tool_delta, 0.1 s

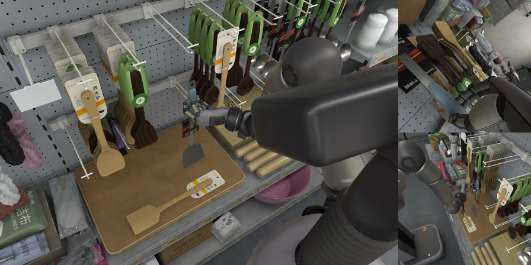R -5 571 598, -53 0 85, -85 0 -53, 15, tips 12 22 105, 20 50 106, 5 51 105, -8 36 47. Camera 1014, 2 76 65, 100 -2 0

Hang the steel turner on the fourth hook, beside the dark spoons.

R443489501500500500485t501513496i499494499m499495498r500500500
